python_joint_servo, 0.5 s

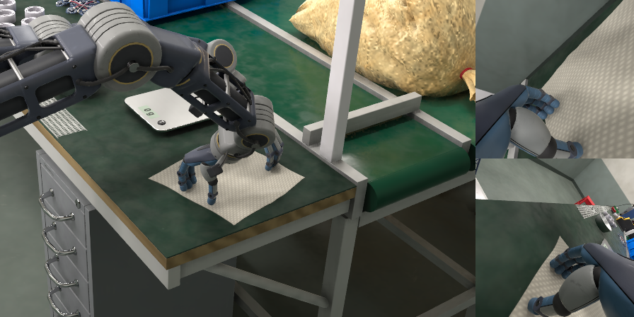R joints 8 66 8 69 31 63 -128, 757 -76 763, 0 0 -100, -26 96 0, 51, tips 13 8 105, 17 71 105, 3 71 105, -10 72 102. L joints -7 85 -7 25 46 53 -79, 919 -33 762, 5 1 -100, -45 89 -1, 57, tips 13 -4 104, 18 -74 105, 3 -74 105, -10 -75 102. Torso joints 493. Camera 71 -1100 1611, 51 68 -53, 82 -57 6
right.servo_j([0.144, 1.151, 0.145, 1.197, 0.537, 1.101, -2.228])
right.gripper.move(0.051)
right.move_thumb(0.013, 0.008, 0.105)
right.move_index(0.017, 0.071, 0.105)
right.move_middle(0.003, 0.071, 0.105)
right.move_ring(-0.010, 0.072, 0.102)
left.servo_j([-0.129, 1.490, -0.119, 0.432, 0.802, 0.927, -1.377])
left.gripper.move(0.057)
left.move_thumb(0.013, -0.004, 0.104)
left.move_index(0.018, -0.074, 0.105)
left.move_middle(0.003, -0.074, 0.105)
left.move_ring(-0.010, -0.075, 0.102)
torso.move(0.493)

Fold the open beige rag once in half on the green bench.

right.servo_j([0.144, 1.158, 0.145, 1.194, 0.537, 1.098, -2.229])
right.gripper.move(0.022)
right.move_thumb(0.014, 0.027, 0.102)
right.move_index(0.017, 0.059, 0.104)
right.move_middle(0.004, 0.062, 0.104)
right.move_ring(-0.010, 0.063, 0.102)
left.servo_j([-0.129, 1.495, -0.122, 0.429, 0.800, 0.926, -1.375])
left.gripper.move(0.041)
left.move_thumb(0.013, -0.011, 0.104)
left.move_index(0.017, -0.064, 0.105)
left.move_middle(0.003, -0.064, 0.105)
left.move_ring(-0.010, -0.064, 0.102)
